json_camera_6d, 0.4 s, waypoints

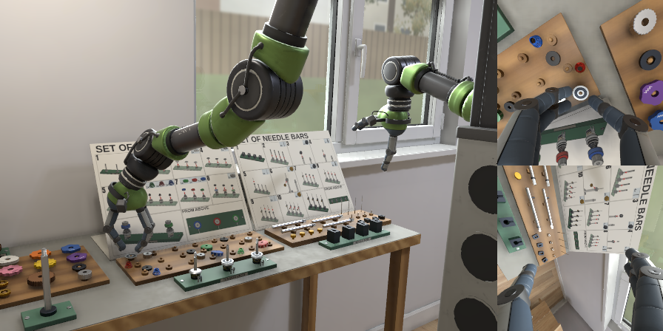R 355 -58 1242, -29 58 76, -39 -80 46, 126, tips 0 -75 146, 12 74 147, -12 74 147. L -277 185 1011, 1 98 19, -100 1 -1, 23, tips 0 21 145, 12 -20 146, -12 -20 146. Base. Camera 423, 2 -98 -19
{"right": {"position": [0.355, -0.058, 1.242], "rotation": [-0.874, 0.157, -0.459, -0.387, -0.797, 0.464], "gripper": 0.126, "thumb": [0.000, -0.075, 0.146], "index": [0.012, 0.074, 0.147], "middle": [-0.012, 0.074, 0.147]}, "left": {"position": [-0.277, 0.185, 1.011], "rotation": [0.010, 0.186, -0.982, -1.000, 0.015, -0.008], "gripper": 0.023, "thumb": [0.000, 0.021, 0.145], "index": [0.012, -0.020, 0.146], "middle": [-0.012, -0.020, 0.146]}, "base": [0.000, 0.000, 0.000]}

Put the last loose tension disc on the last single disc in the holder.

{"right": {"position": [0.355, -0.058, 1.242], "rotation": [-0.874, 0.156, -0.459, -0.386, -0.797, 0.464], "gripper": 0.126, "thumb": [0.000, -0.075, 0.146], "index": [0.012, 0.074, 0.147], "middle": [-0.012, 0.074, 0.147]}, "left": {"position": [-0.278, 0.197, 1.014], "rotation": [0.010, 0.186, -0.982, -1.000, 0.015, -0.008], "gripper": 0.024, "thumb": [0.000, 0.021, 0.145], "index": [0.012, -0.021, 0.146], "middle": [-0.012, -0.020, 0.146]}, "base": [0.000, 0.000, 0.000]}
